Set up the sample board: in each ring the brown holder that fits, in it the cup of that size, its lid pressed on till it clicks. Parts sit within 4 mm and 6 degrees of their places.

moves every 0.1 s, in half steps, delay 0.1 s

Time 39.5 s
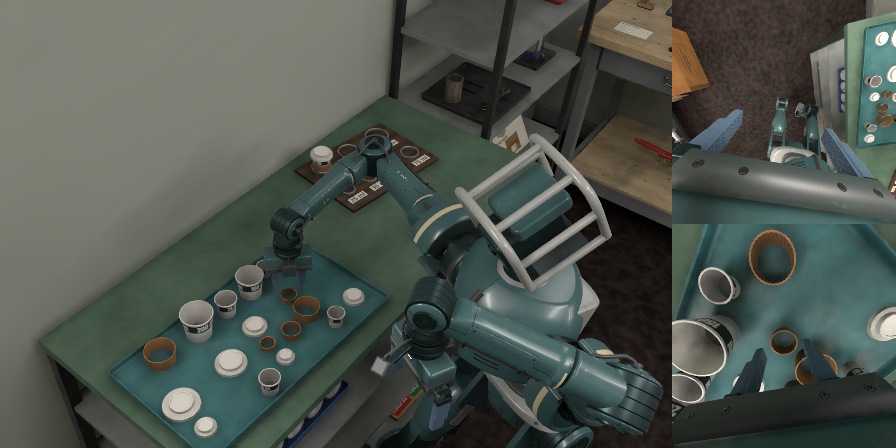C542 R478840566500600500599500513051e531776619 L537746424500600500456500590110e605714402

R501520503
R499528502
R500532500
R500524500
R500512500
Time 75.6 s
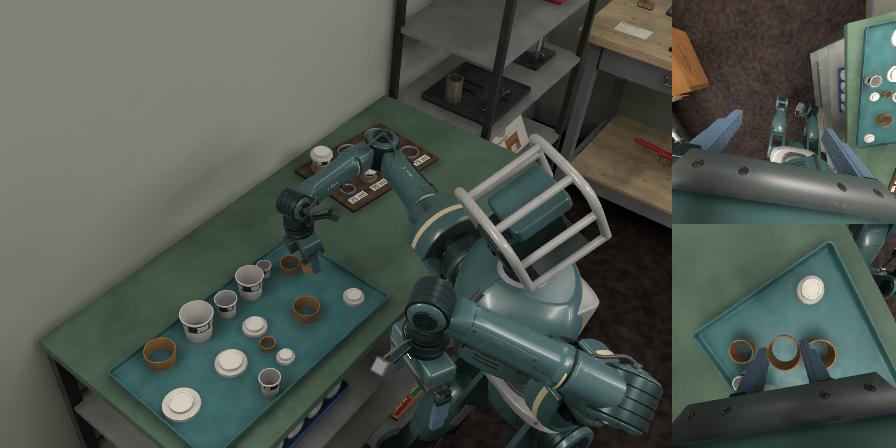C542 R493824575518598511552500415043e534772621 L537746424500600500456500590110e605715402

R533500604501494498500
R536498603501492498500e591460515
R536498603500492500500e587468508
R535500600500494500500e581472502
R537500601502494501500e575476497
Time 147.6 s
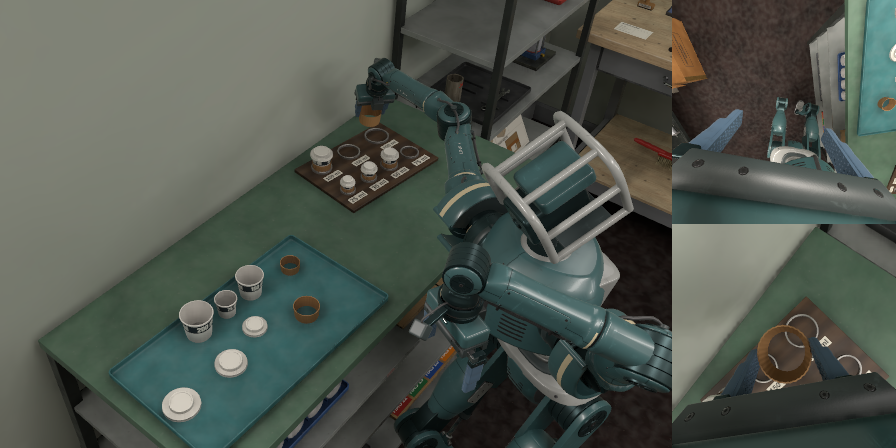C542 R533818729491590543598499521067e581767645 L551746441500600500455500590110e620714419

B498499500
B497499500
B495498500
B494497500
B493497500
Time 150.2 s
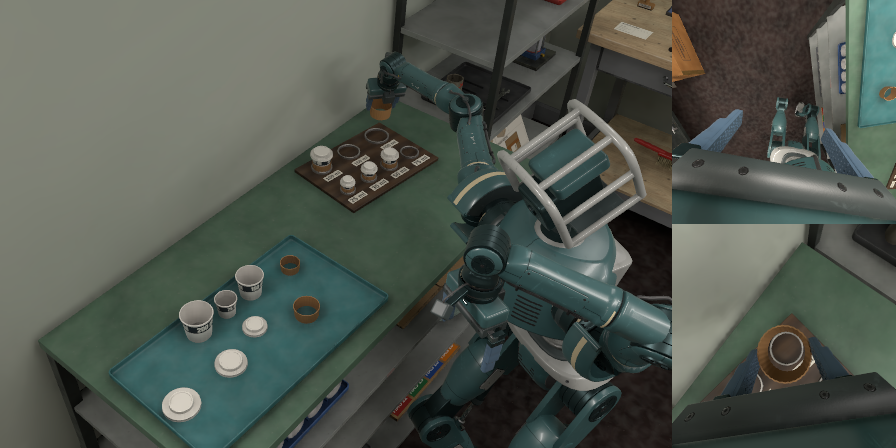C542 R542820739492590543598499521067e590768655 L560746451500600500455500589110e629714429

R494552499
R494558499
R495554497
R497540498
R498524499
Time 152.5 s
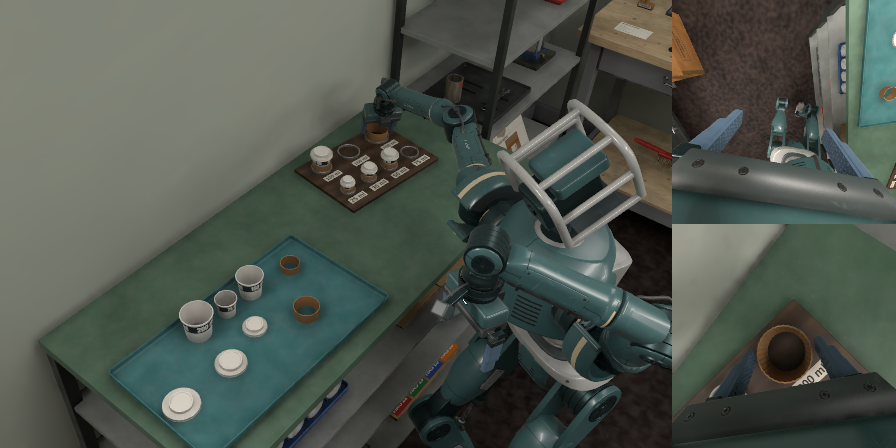C542 R540840739491590543598499521085e588777655 L560746451500600500455500589110e629714429

hold
R500498500
R500478500
R498456496
R485442473e523468499
R470440444500498500505e535460499
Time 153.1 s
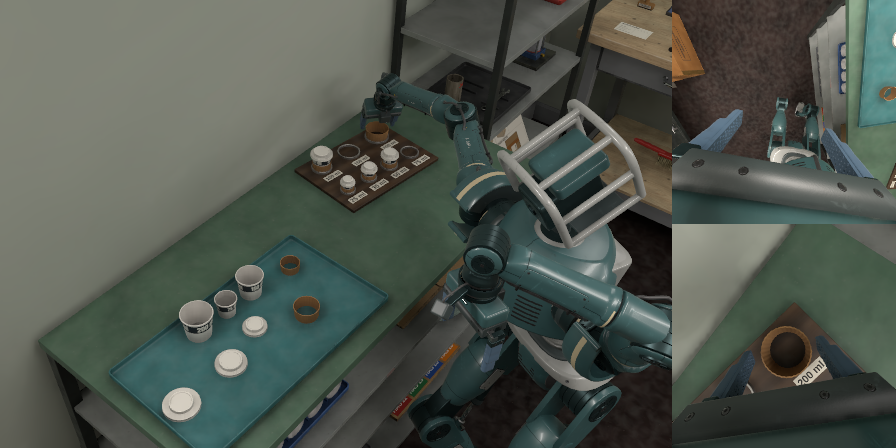C542 R539832737491590543598499521085e590772655 L560746451500600500455500589110e629714429

R458454421500496500500e537460496
R450470410500494500500e525466496
R445484402500492500500e516472495
R443492401500490500500e509480496
R444498399500486500500e501488498
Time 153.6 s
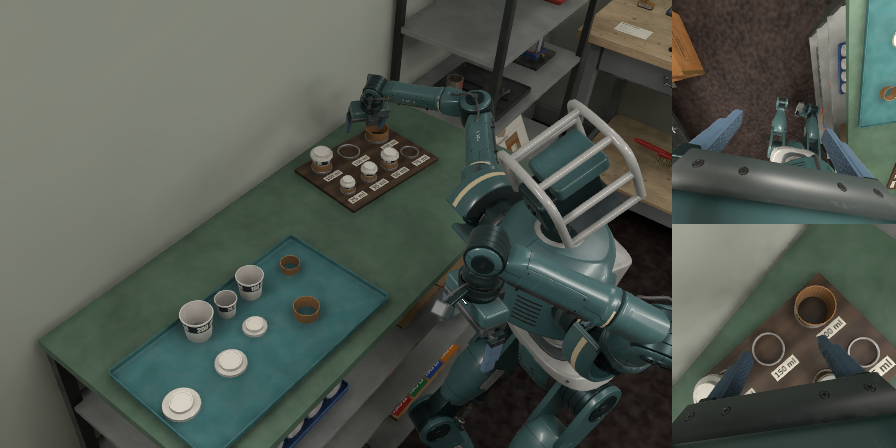C542 R525824713489590543596499527090e596763654 L560746451500600500455500589110e629714429

R444500399498484499500e497490498
R444500399497480501500e488494500
R443500401497478501500e486500501
R442500400500476500500
R440502399500476500500
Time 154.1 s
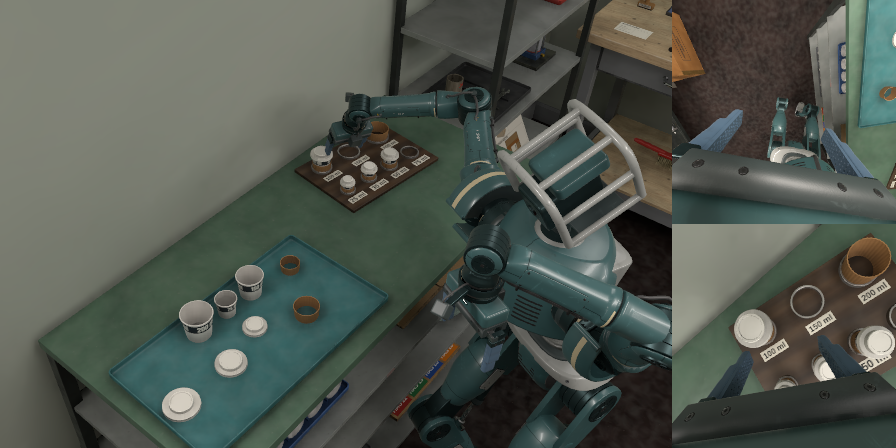C542 R509824686481590539590499545090e593762654 L560746451500600500455500589110e629714429

R443502398500476500500
R443500398500476500500e462514502
R444500399498476499500
R442500400498476499500
R444502399500476500500
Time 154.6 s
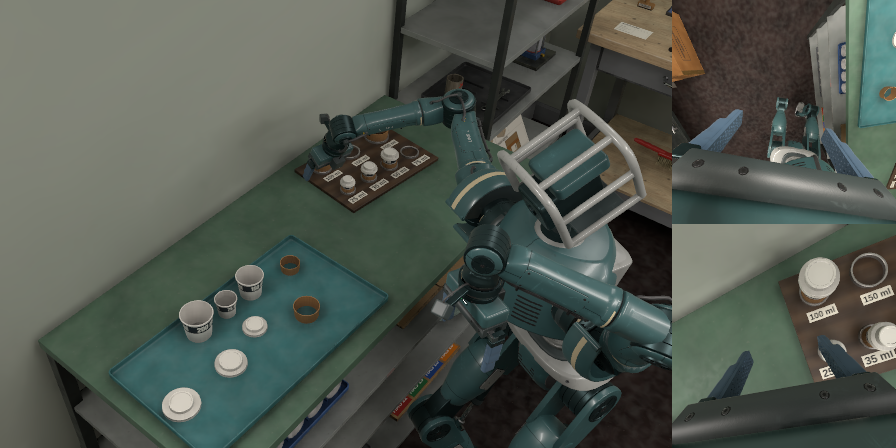C542 R495825662474590534579499561090e584764654 L560746451500600500455500589110e629714429

R444502397500474500500
R444500399499474502500
R444500399499476502500
R443500398500476500500
R443500398500476500500
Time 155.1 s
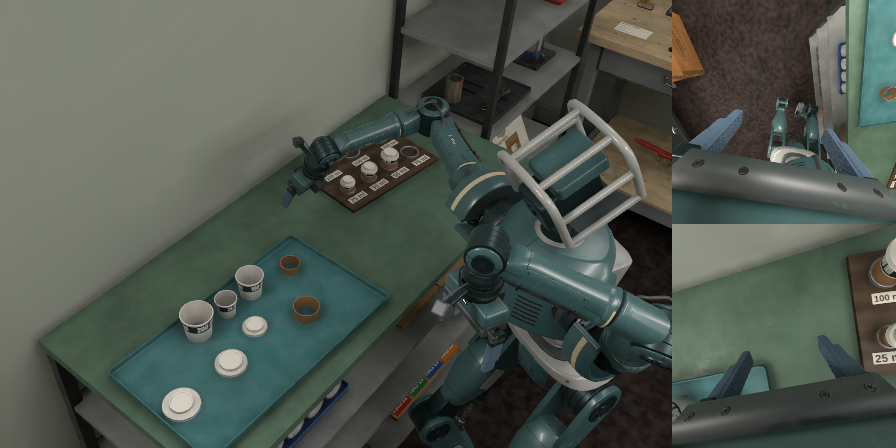C542 R478825632466590527561499579090e564770651 L560746451500600500455500589110e629714429

R444500399500476500500
R444500399500474500500
R443500398500474500500
R444500399499476502500
R444500397499476502500e431524447
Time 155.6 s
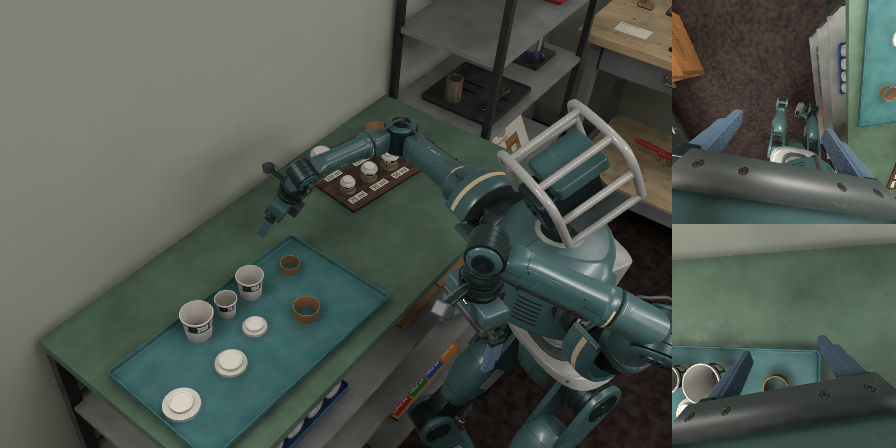C542 R462825604461590518541500591090e543780640 L560746451500600500455500589110e629714429

R444500399500476500500
R444498399500476500500
R445500398500478500500
R445500398499480502500
R447500399499482502500
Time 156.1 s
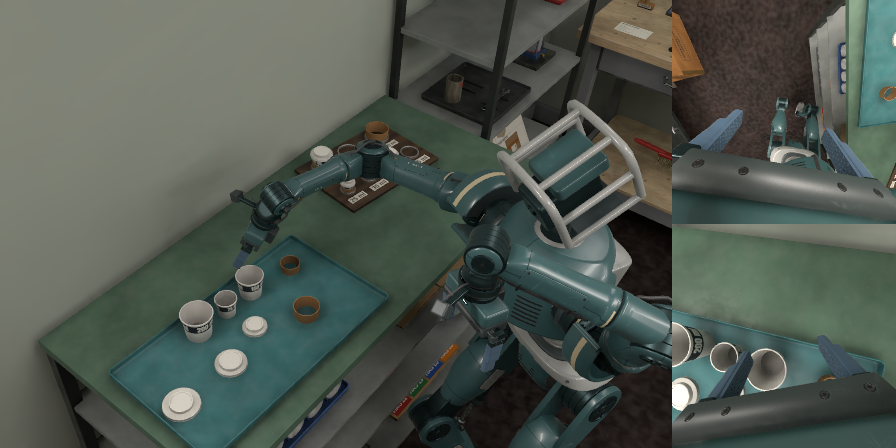C542 R448826580459591510523500597090e529783626 L560746451500600500455500589110e629714429

R446500400502484501500
R446500400502486501500
R446500400499490502500
R447502403499494502500
R453502413500496500500
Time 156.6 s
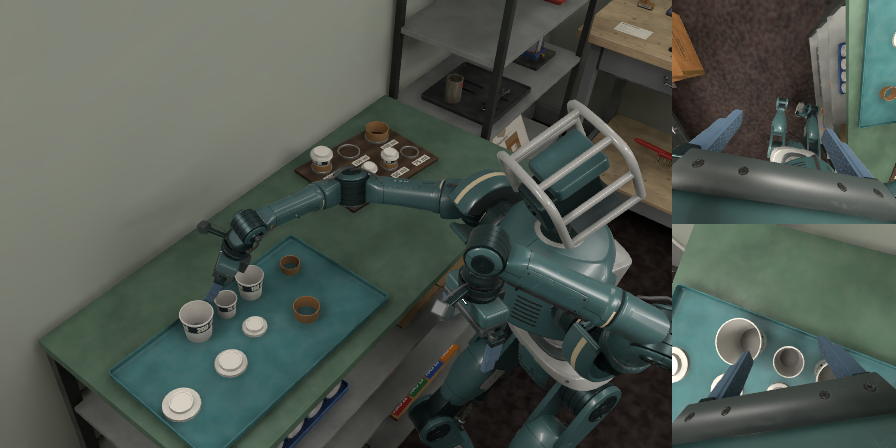C542 R433826553458591505511500599090e516785600 L560746451500600500455500589110e629714429

R460502429
R470502451499498502500
R481502469
R491502488
hold
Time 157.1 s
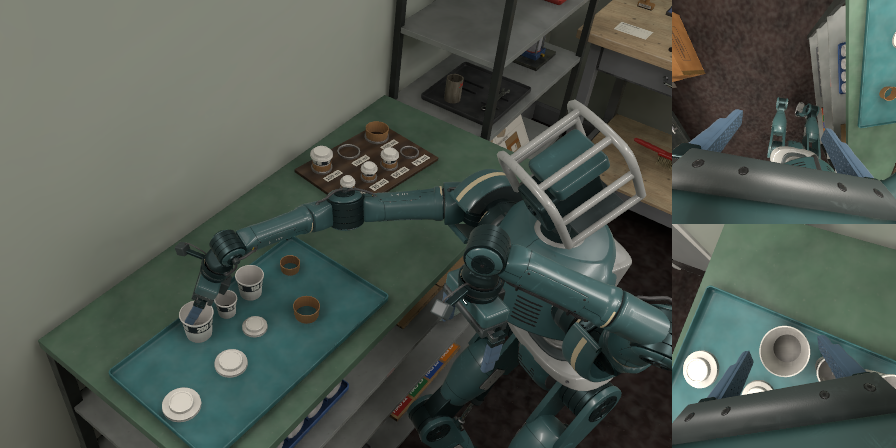C542 R425827538458591504509500600090e512782576 L560746451500600500455500589110e629714429

hold
hold
R498512499
R498524499
R498536499
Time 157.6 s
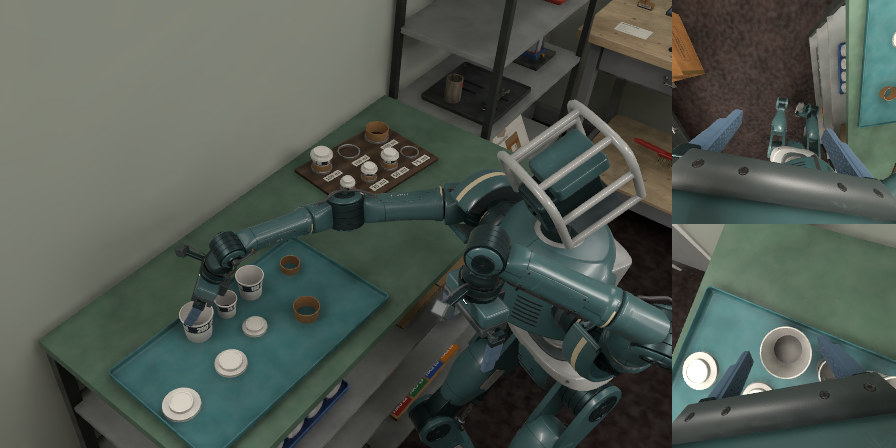C542 R425829538458591504509500600090e512783575 L560746451500600500455500589110e629714429

R499540502
R500532500
R500516500
hold
hold
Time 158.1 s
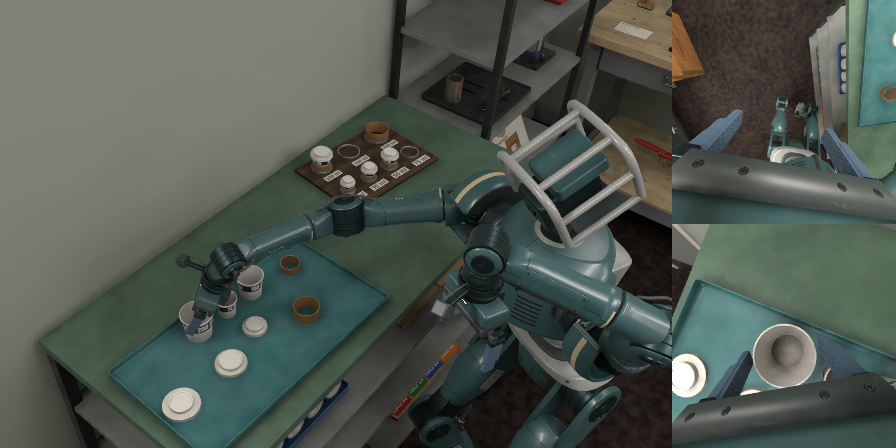C542 R425836538458591504509500600090e512786575 L560746451500600500455500589110e629714429

R500500500500500500481
hold
hold
hold
hold
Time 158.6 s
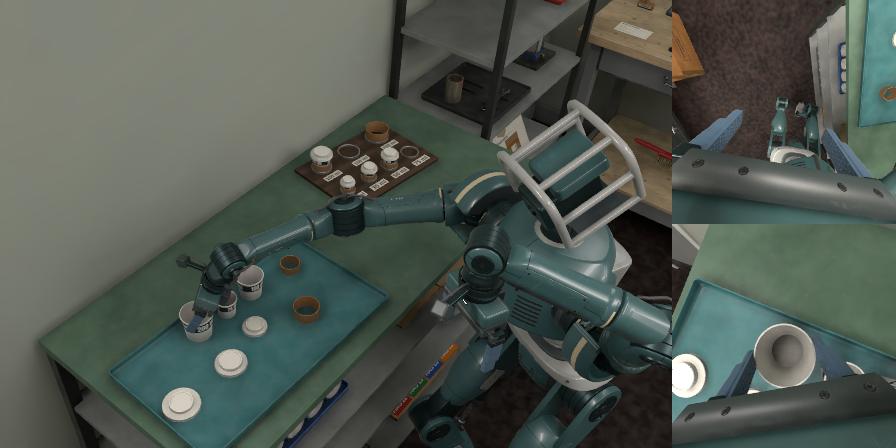C542 R425836538458591504509500600073e512786575 L560746451500600500455500589110e629714429

R500500500
hold
hold
R500484500
R500466500
R502442501
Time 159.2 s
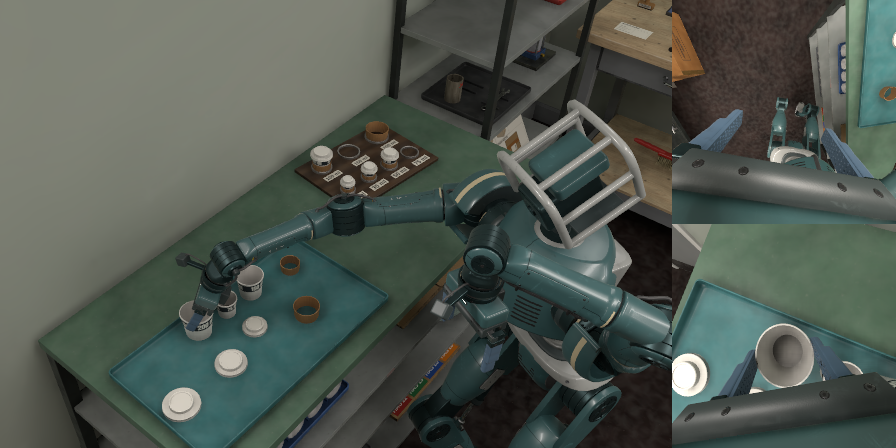C542 R425832538458591504509500600072e512784575 L560746451500600500455500589110e629714429

R502424504
R510412519500502500500
R522412538
R536440566500504500500
R547470587500506500500
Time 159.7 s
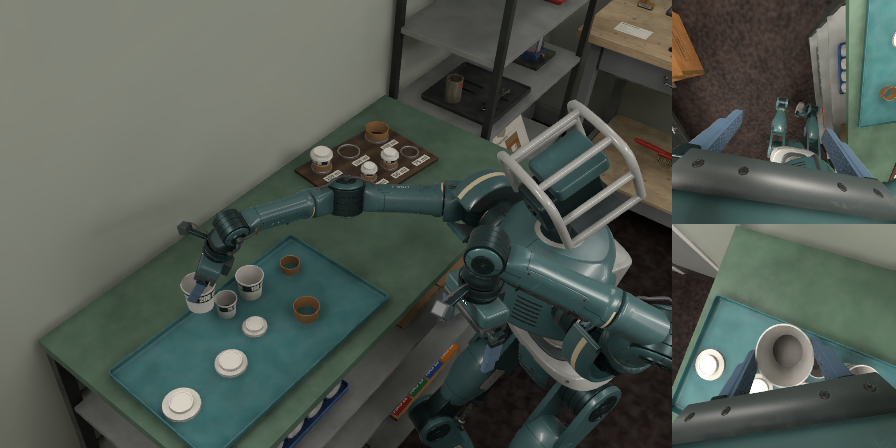C542 R429812546457590505510500599072e512777587 L560746451500600500455500589110e629714429

R554492600501508498500
R554500600501510498500
R554504600498514499500
R554504600498516499500
R553502601501518498500
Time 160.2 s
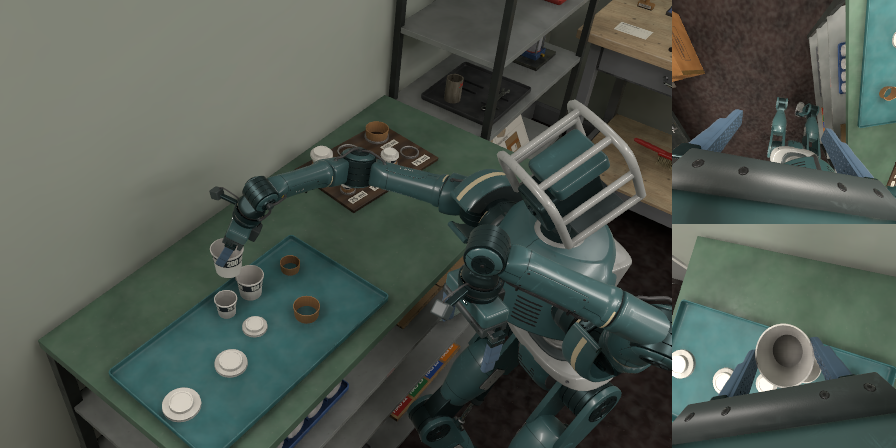C542 R444810572458590509521500598072e522779616 L560746451500600500455500589110e629714429

R552502599501520498500
R554502600500522500500
R556502601500522500500
R555500602499522497500
R554500600499524497500
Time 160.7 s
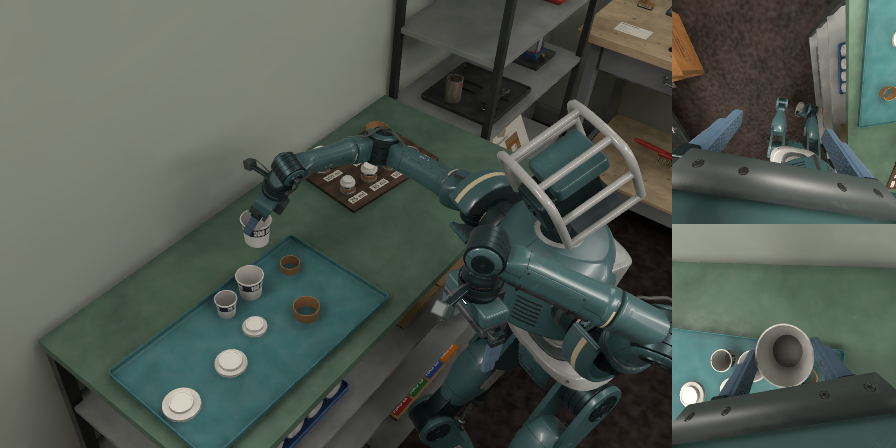C542 R459810599460590517539500592072e538778636 L560746451500600500455500589110e629714429

R554500600500524500500
R555500598500522500500
R554500600501522498500
R554500600501524498500
R554502600500524500500
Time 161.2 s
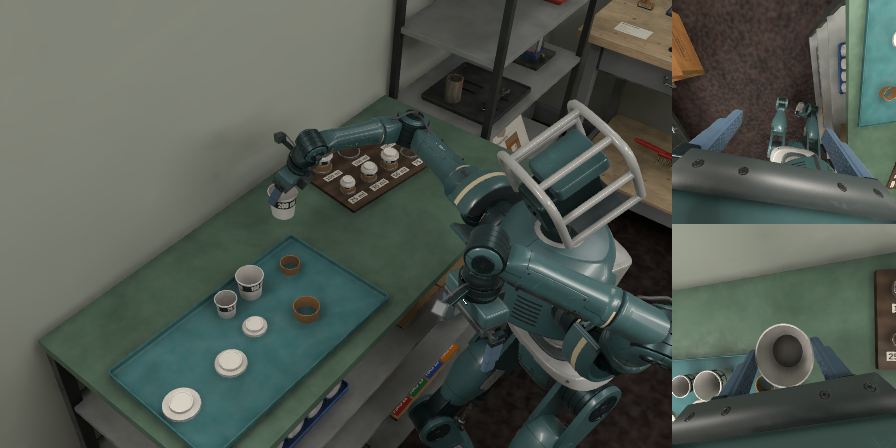C542 R474810626465590525558500581072e558774648 L560746451500600500455500589110e629714429

R554502600500522500500
R555500598500522500500
R555500598500524500500
R555500598501524498500
R554500600501522498500e561492509
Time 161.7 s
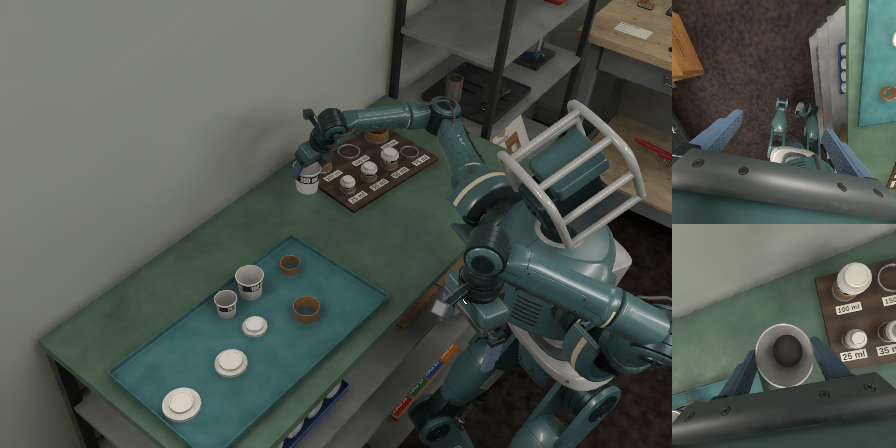C542 R489810652471590533575500567072e578768654 L560746451500600500455500589110e629714429

R556500601500522500500e556496507
R555500598500522500500e553498505
R556500596500522500500
R555500598500524500500
R557500599500524500500
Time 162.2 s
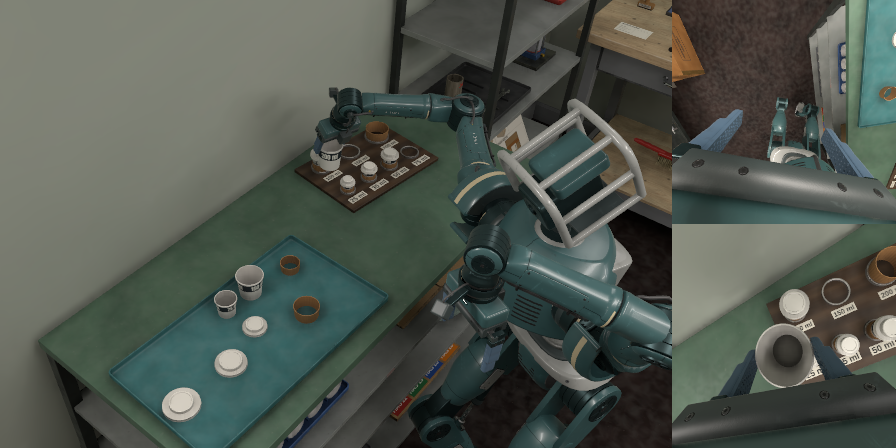C542 R505810679479590538587500550072e592767655 L560746451500600500455500589110e629714429

R555500598500522500500e526498499
R555500598500522500500e523506499
R555500598501520498500e517502498
R555500598501518498500e510500499
R554500595502516501500e507504499
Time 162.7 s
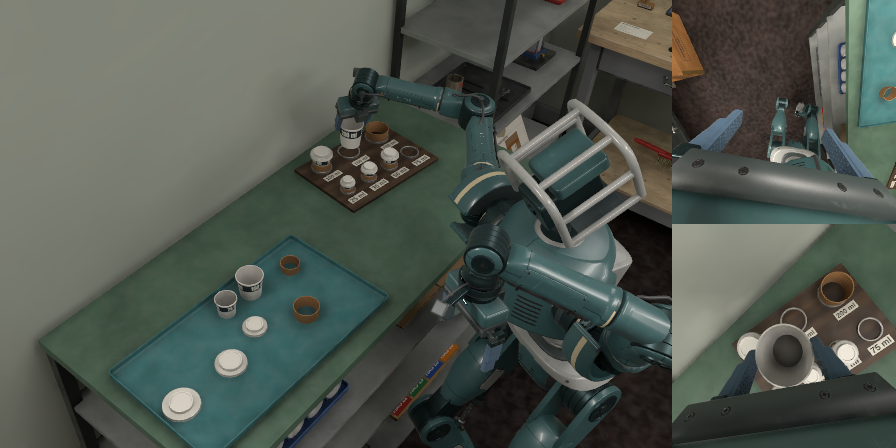C542 R520810706487590541595499532072e597767654 L560746451500600500455500589110e629714429

R553502597502514501500e503506499
R556508596501512498500e490506501
R553514597501508498500e480510503
R549522592500506500500e474516501
R542532577
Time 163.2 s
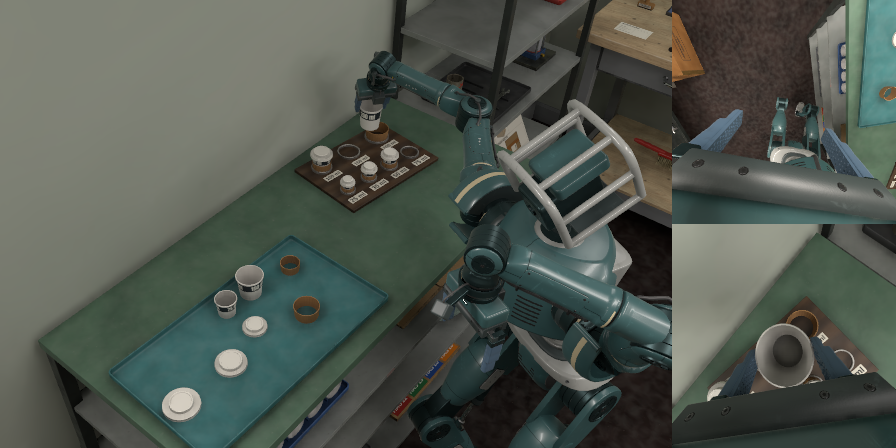C542 R536812731491590542597499522072e593770655 L560746451500600500455500590110e629714429

R530540556502502501500
R515536534
R505526515
R501514503
hold
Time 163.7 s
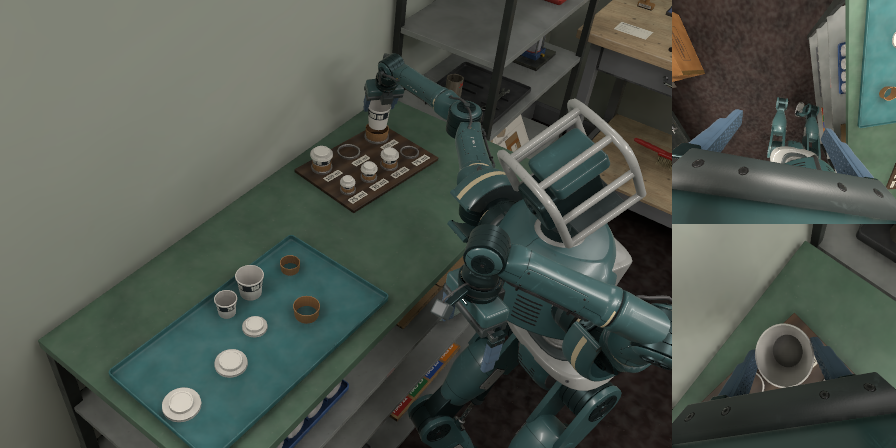C542 R540820739491590543598500522072e590773655 L560746451500600500455500589110e629714429

hold
hold
R497506501
R496514500
R496526500
R498534499
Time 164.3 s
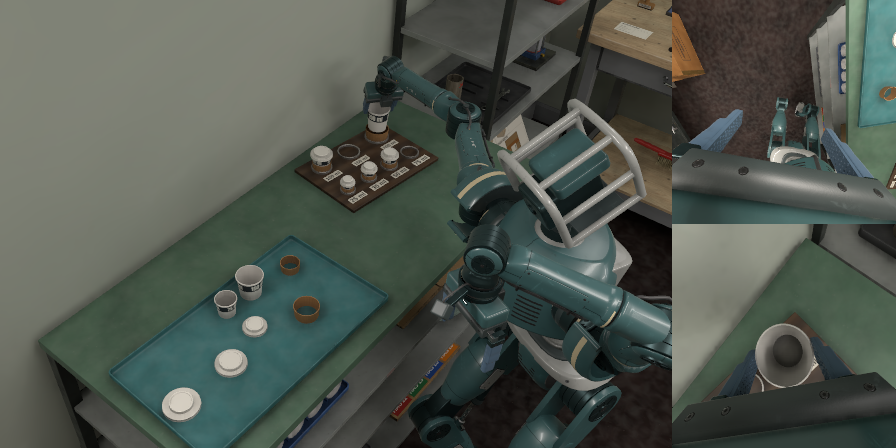C542 R540823740491590543598499522072e589774655 L560746451500600500455500589110e629714429

R500542500
R500542500
R500530500
R500516500
hold
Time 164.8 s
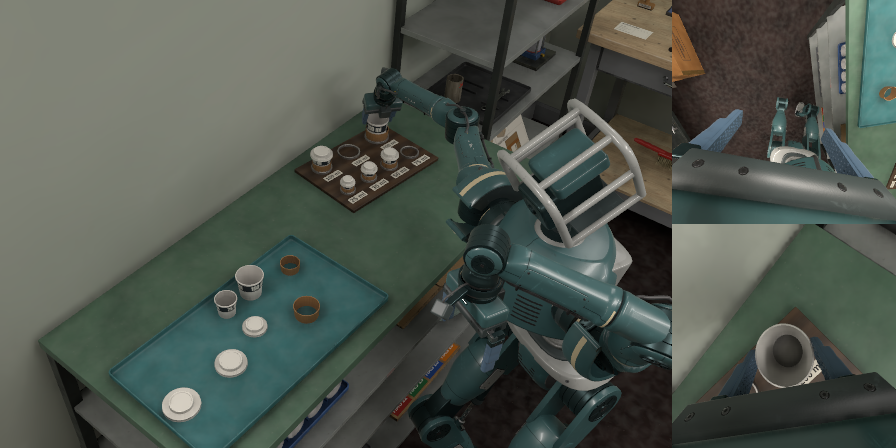C542 R540832740491590543598500522072e589778655 L560746451500600500455500589110e629714429

hold
hold
R502500501500500500521
hold
R500500500
hold
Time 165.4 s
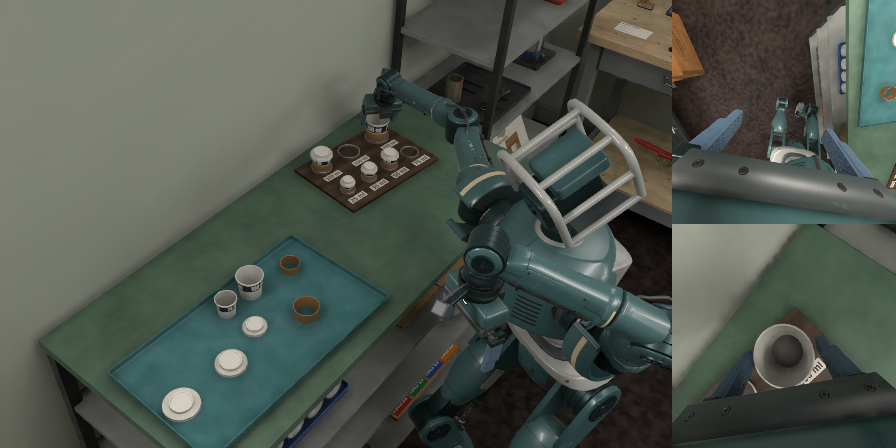C542 R540832740491590543598500521093e589778655 L560746451500600500455500589110e629714429

hold
hold
R500488500
R500466500
R497442489e511482501
R490426469
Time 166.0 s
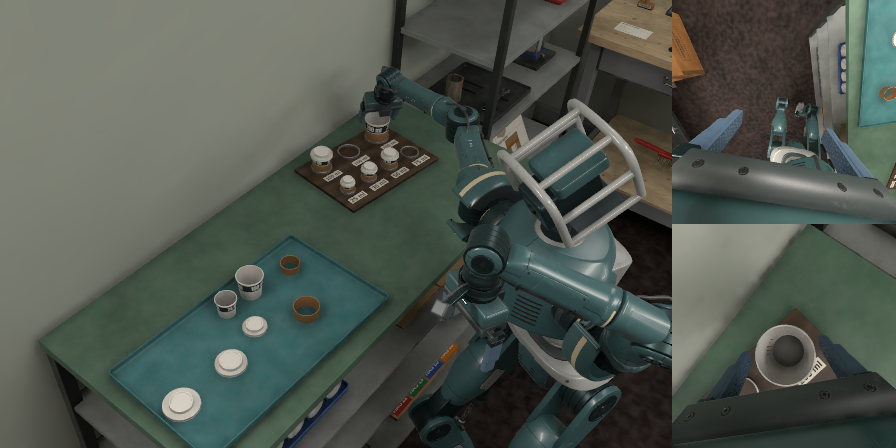C542 R540827739491590543598500521093e590775655 L560746451500600500455500589110e629714429

R479430444500498500469
R468450419501496498500
R459474403498494499500
R455490396498492499500e530494496
R454500395500490500500
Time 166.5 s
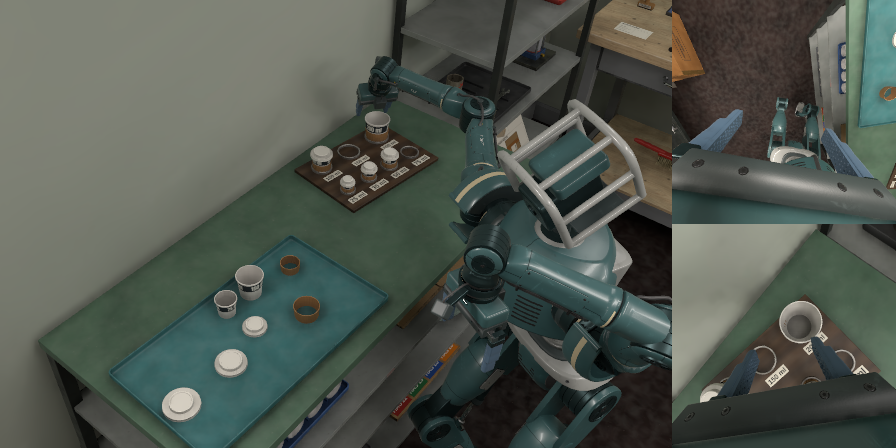C542 R533814723490590543597499524069e598769654 L560746451500600500455500589110e629714429

R455502394499488502500
R456504395497486501500
R455504394498484499500e496498500
R453504393498480499500e487504502
R453502393497478501500e485506503
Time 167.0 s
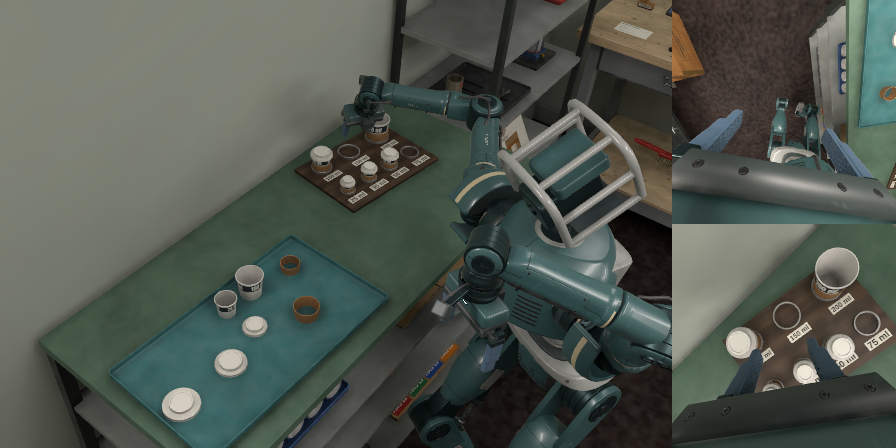C542 R520814695485590541593499535062e601767654 L560746451500600500455500589110e629714429

R455500394499478502500e480500503
R455502394500478500500e473502503
R455502394498476499500
R455500394498476499500
R455500394500476500500
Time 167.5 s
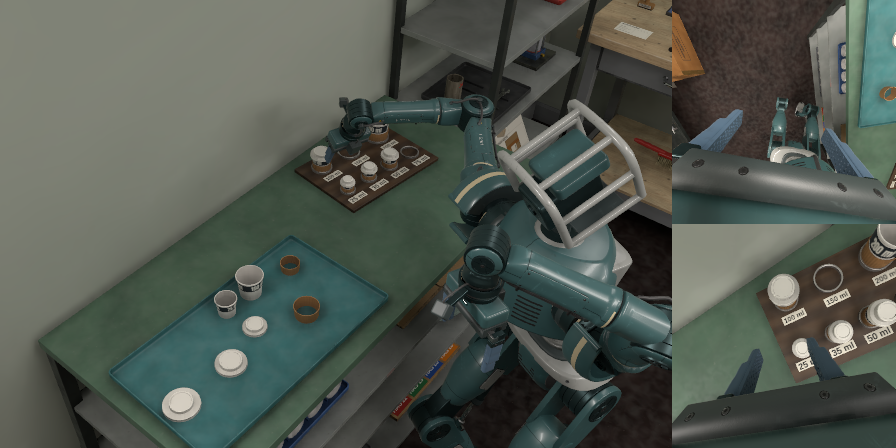C542 R506814664476590536583499556062e592768655 L560746451500600500455500589110e629714429

R455500394500476500500e443510500
R456500395500476500500
R455500394499476502500
R456500395498478499500
R455500394498478499500
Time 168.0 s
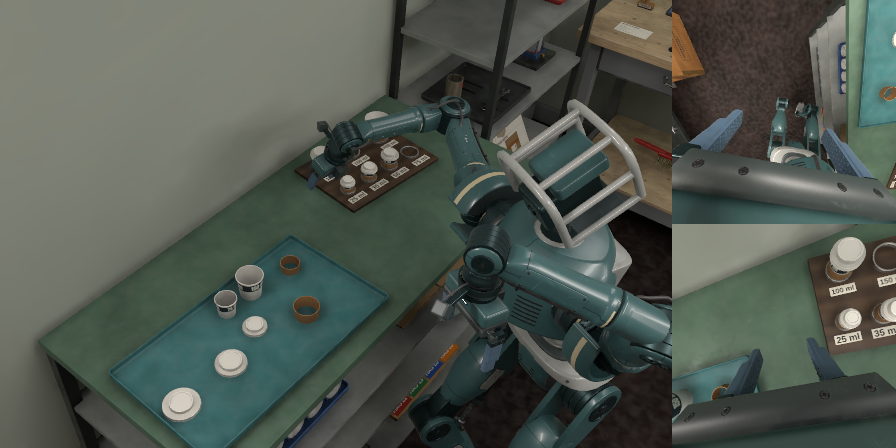C542 R494814635469590530569499573062e575770654 L560746451500600500455500589110e629714429

R455502394500476500500
R455500396499476502500
R456500395500476500500
R456500395500476500500
R456500395500476500500
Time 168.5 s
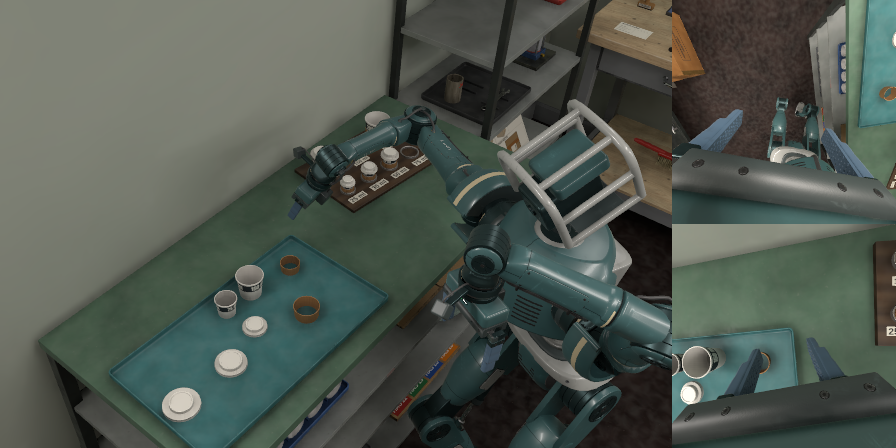C542 R481815606464590522551499586062e552775646 L560746451500600500455500589110e629714429

R456500392500476500500
R457500393499476502500e423514440
R456500395499476502500e432508438
R456498395500476500500
R456500392500476500500
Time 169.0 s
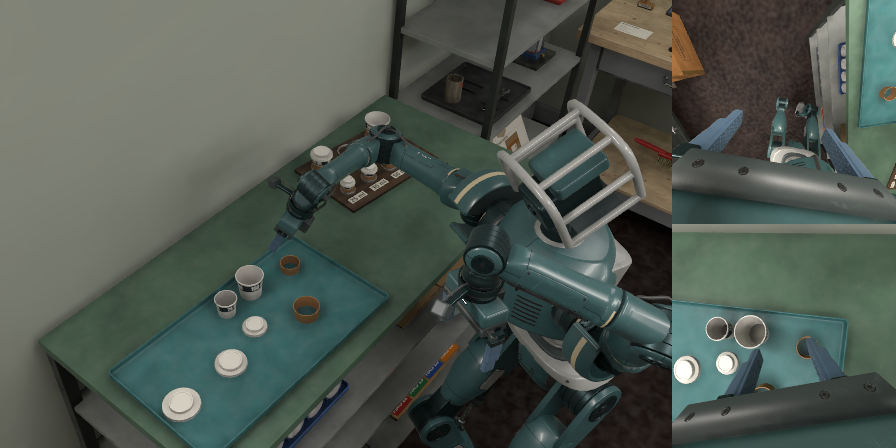C542 R469815578460590513531500595062e531779629 L560746451500600500455500589110e629714429

R457500393499478502500
R457502393499478502500
R458500396500478500500
R458500396500478500500
R458500396499482502500
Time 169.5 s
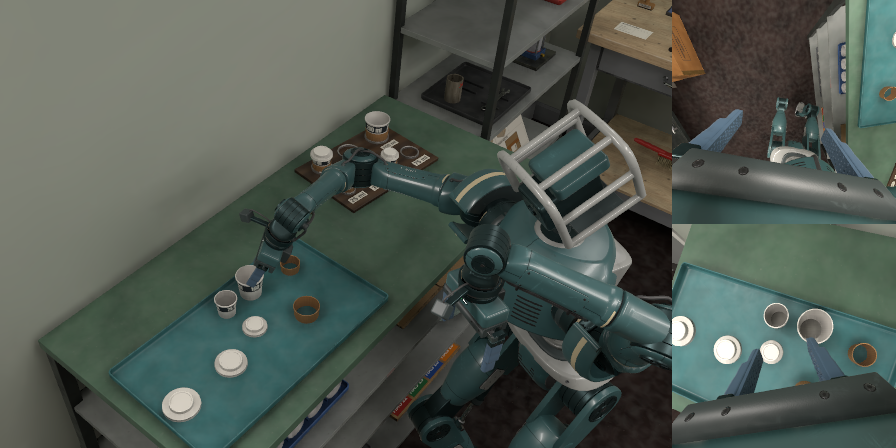C542 R457815549458591505510499599062e517781606 L560746451500600500455500589110e629714429

R456504395499484502500
R458510396500486500500
R458518396500488500500
R460532404499490502500
R463552412499492502500
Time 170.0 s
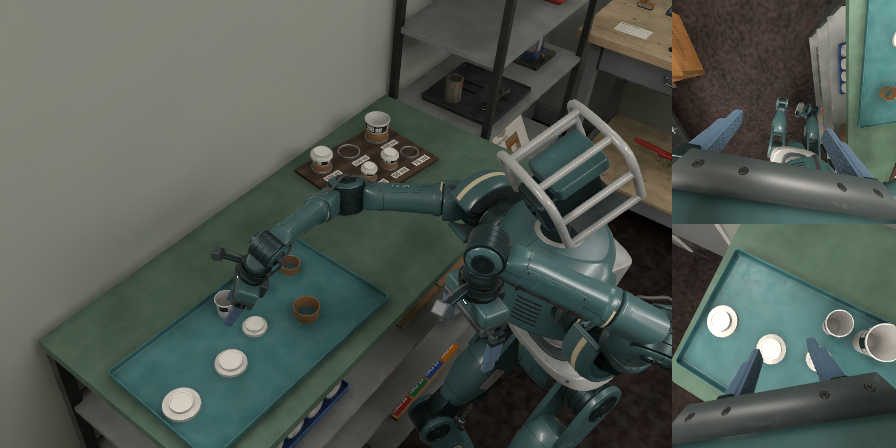C542 R445819521458591499497499600062e512781578 L560746451500600500455500589110e629714429

R469566429
R478572453499498502500
R488562477
R495546493
R498526499
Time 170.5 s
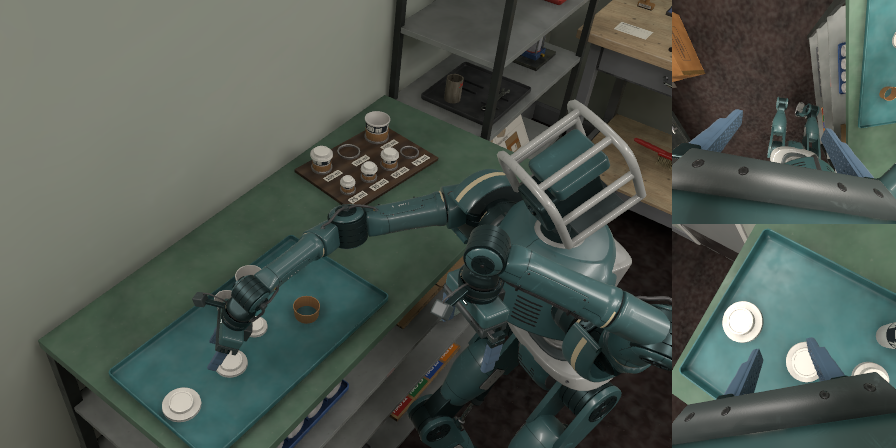C542 R439835507458591498494499600062e514786563 L560746451500600500455500589110e629714429

hold
R499502502
hold
hold
B504502500
B515507500
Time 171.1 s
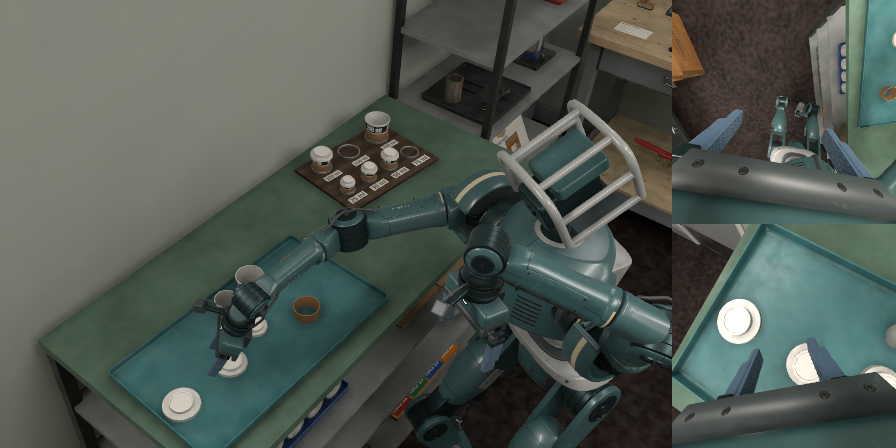C542 R439837507457590498494500600062e513787563 L560746451500600500455500589110e629714429

B530513500
B542518500
B545520500
B541518500
B529513500
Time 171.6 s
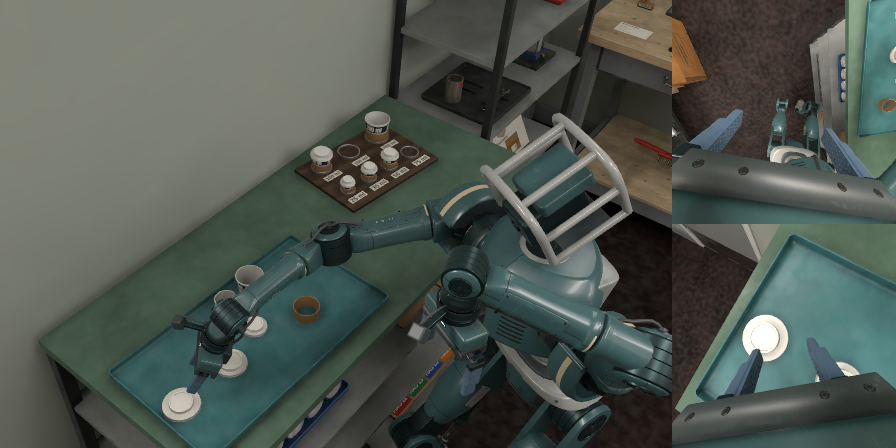C542 R428837494458591498494500600062e502787550 L549746438500600500455500589110e618714416

B514506500
hold
hold
hold
hold
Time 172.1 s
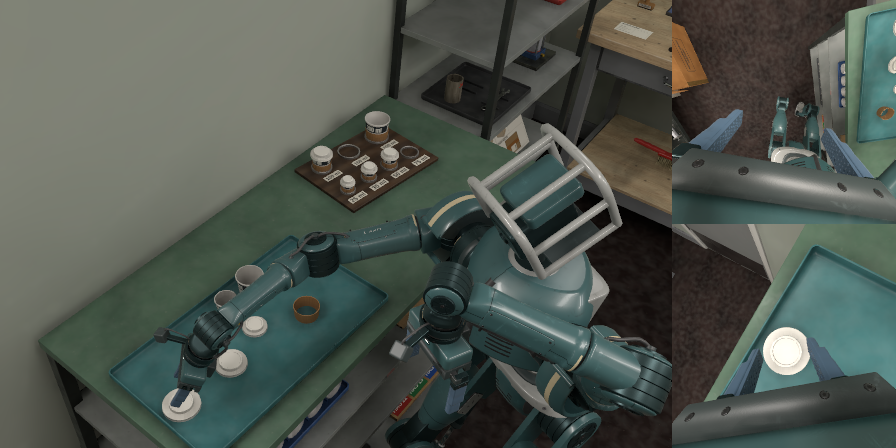C542 R423837487457590498494500600062e497786544 L544746432500600500455500589110e612714410

hold
hold
R500508500
R499514497
R499518497
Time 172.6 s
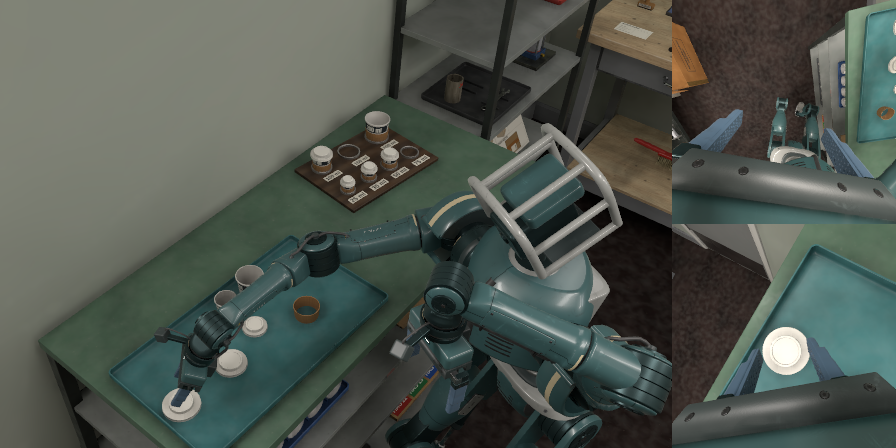C542 R422838487457590498494500600062e497787544 L544746432500600500455500589110e612714410

R498514499
R500508500
hold
hold
hold
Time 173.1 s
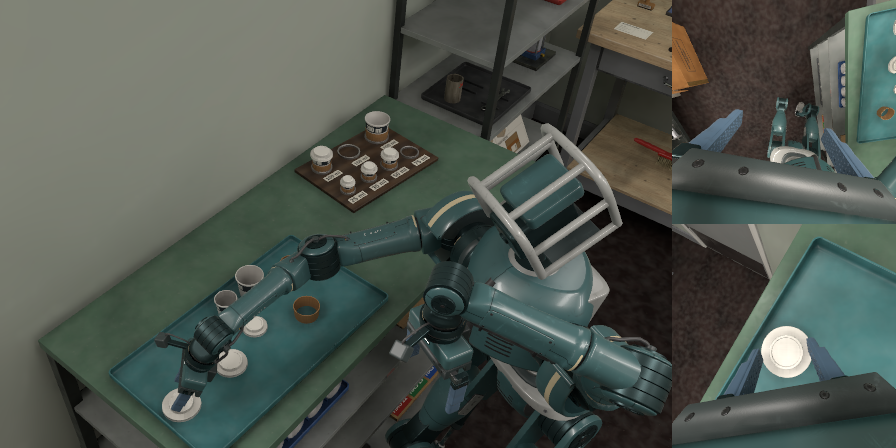C542 R422841487458591498494500600062e497788543 L544746431500600500455500589110e612714410

R498508499
R498518499
R500528500
R500530500
R500522500
R500510500
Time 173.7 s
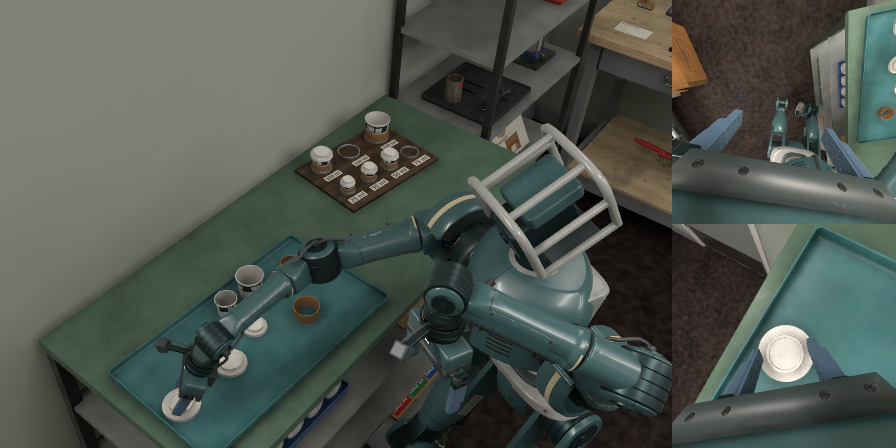C542 R422846487458591498494500600062e498791542 L544746431500600500455500589110e612714410

R500504500
hold
R500500500
R500500500500500500488
hold
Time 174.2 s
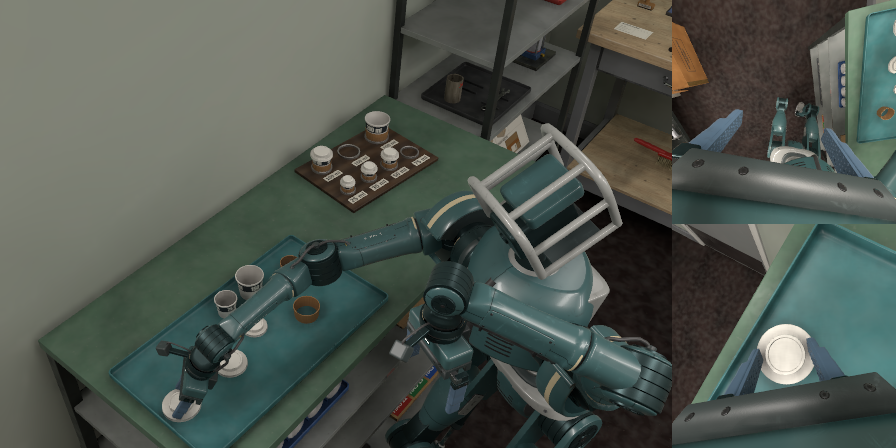C542 R422847487458591498494500600062e498791541 L544746431500600500455500589110e612714410

hold
hold
hold
hold
R499484502
R501466503
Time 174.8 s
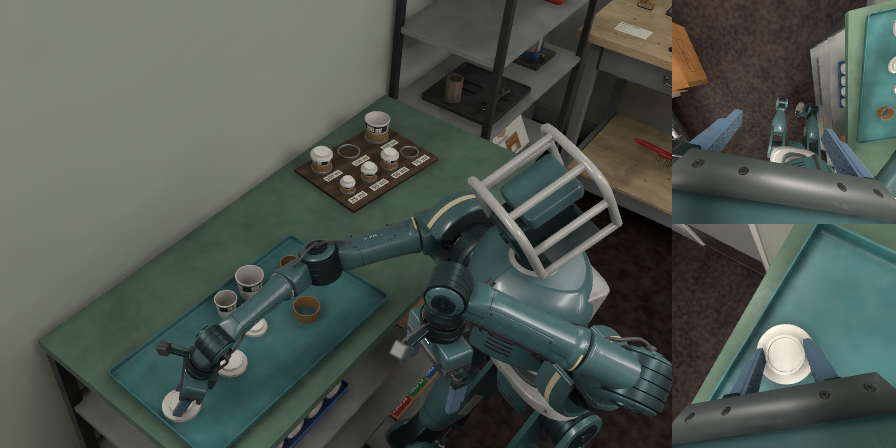C542 R422846487458591498494500600053e498790542 L543746431500600500455500589110e612714410

R504440509
R509424517
R514414536
R522414554501502498500
R529426574501506498500
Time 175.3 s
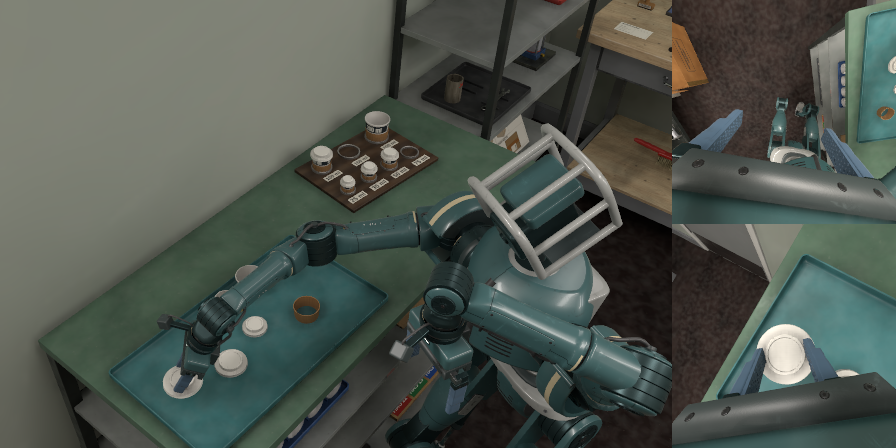C542 R425826494457590498494500600053e495782554 L544746431500600500455500589110e612714410

R537442588498508499500
R540462599498510499500
R542474604500512500500
R542486604501516498500
R544496605501518498500
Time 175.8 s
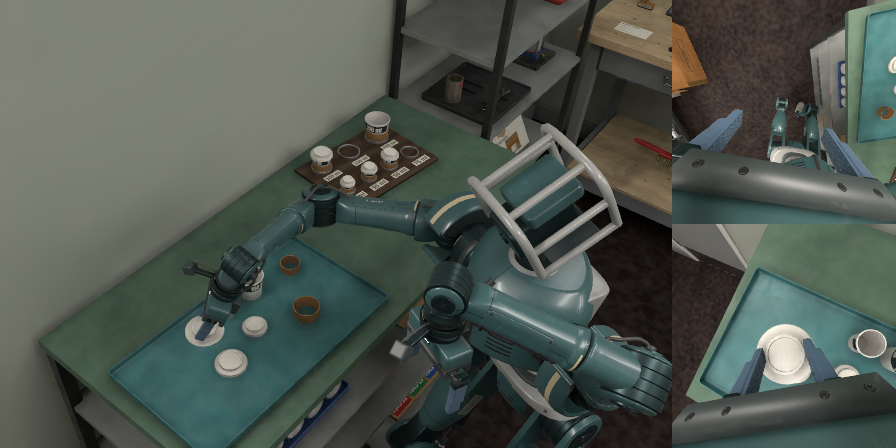C542 R436815519457590502504500600053e499780581 L544746431500600500455500589110e612714410

R544502608501520498500
R543502607501522498500
R543502607500524500500
R544502608500524500500
R544502608501524498500
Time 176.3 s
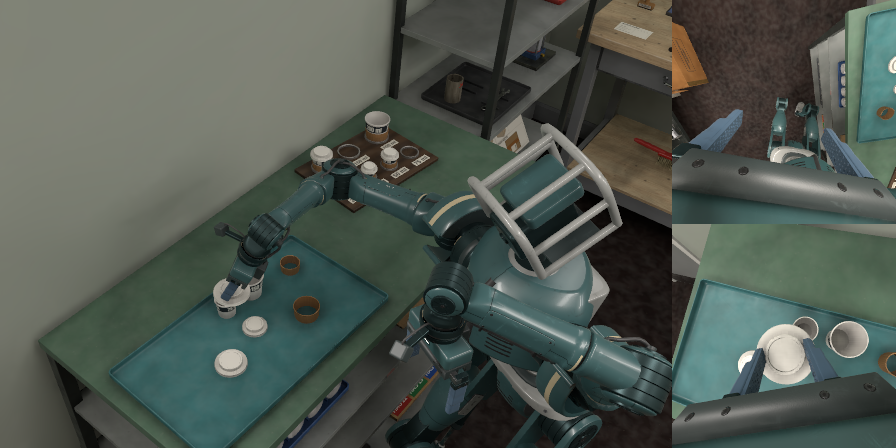C542 R448815548458590510524500597053e511779605 L544746431500600500455500589110e612714410

R543500610501524498500
R544500605498524499500
R543500607500524500500
R544500608501524498500
R544502608501524498500
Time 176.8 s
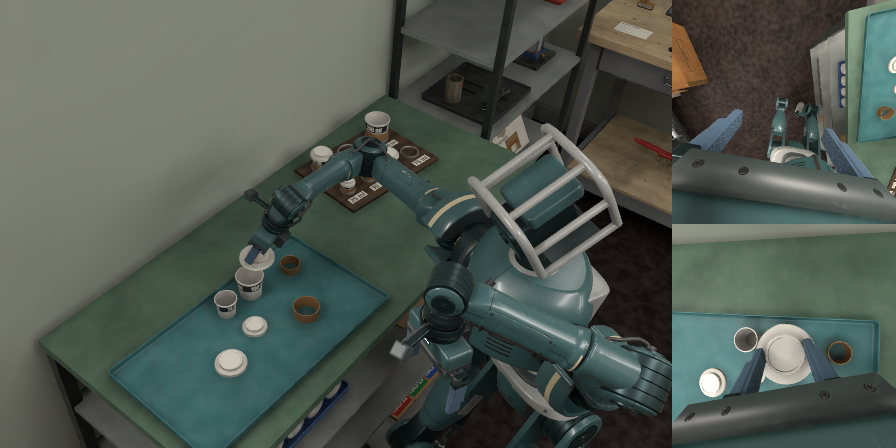C542 R461815577461590519545500589053e530776623 L544746431500600500455500589110e612714410

R545502606501524498500
R545500606500526500500
R544498605500524500500
R545500606500524500500
R545502606500524500500e580490520
